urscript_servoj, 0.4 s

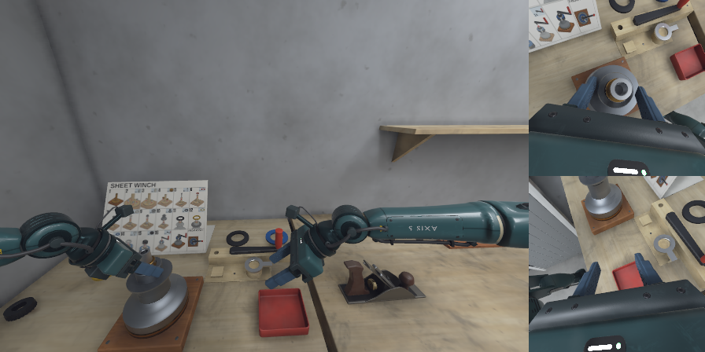R joints 117 68 -123 127 -77 34 -14, 420 -146 189, 32 64 -70, 89 -45 0, 62. L joints 109 49 -114 103 -79 43 0, 538 149 179, 36 -44 -82, -76 -65 1, 70. Torso joints 432. Base. Head -18 19. Camera 118 -28 542, 90 -28 -33, -30 -95 0
servoj([2.0345, 1.1902, -2.1388, 2.2173, -1.3411, 0.5848, -0.2385]) # right
rq_move(112) # right
servoj([1.9020, 0.8595, -1.9963, 1.7921, -1.3841, 0.7550, 0.0005]) # left
rq_move(93) # left
set_torso([0.432])
set_base([0.000, 0.000, 0.0000])
set_head([-0.3059, 0.3399])

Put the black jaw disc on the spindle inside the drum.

servoj([2.0355, 1.1895, -2.1385, 2.2174, -1.3413, 0.5852, -0.2371]) # right
servoj([1.9496, 0.9113, -1.9612, 1.8053, -1.3301, 0.8324, -0.0425]) # left
